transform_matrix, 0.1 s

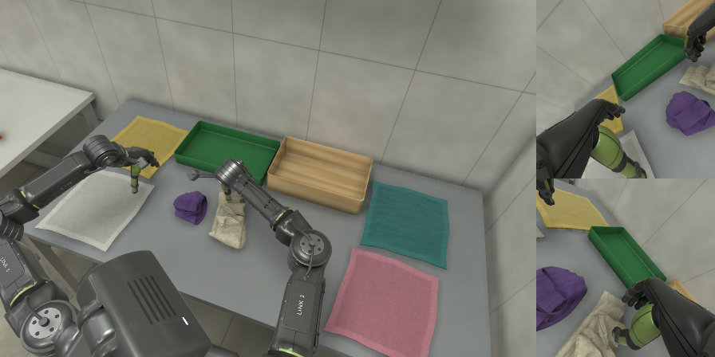R 601 103 88, -1 0 -100, 94 34 -1, 47, tips 15 16 124, 21 77 125, 4 78 125, -13 78 121, -28 80 110. L 533 353 138, -1 0 -100, -100 1 1, 96, tips 15 12 123, 21 -106 124, 4 -106 126, -13 -107 121, -28 -104 102. Base. Camera -68 -221 972, 64 19 -74, 31 -95 3
right matrix: -0.339 0.941 -0.012 0.601 0.941 0.339 0.004 0.103 0.008 -0.010 -1.000 0.088; gripper: 0.047; thumb: 0.015 0.016 0.124; index: 0.021 0.077 0.125; middle: 0.004 0.078 0.125; ring: -0.013 0.078 0.121; little: -0.028 0.080 0.110
left matrix: -0.006 -1.000 -0.008 0.533 -1.000 0.007 -0.002 0.353 0.002 0.008 -1.000 0.138; gripper: 0.096; thumb: 0.015 0.012 0.123; index: 0.021 -0.106 0.124; middle: 0.004 -0.106 0.126; ring: -0.013 -0.107 0.121; little: -0.028 -0.104 0.102
base: 0.000 0.000 0.000

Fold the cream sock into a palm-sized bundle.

right matrix: -0.379 0.925 -0.005 0.619 0.925 0.379 0.012 0.113 0.013 0.000 -1.000 0.083
left matrix: -0.007 -1.000 -0.008 0.533 -1.000 0.007 -0.002 0.353 0.002 0.008 -1.000 0.138; ring: -0.012 -0.107 0.121
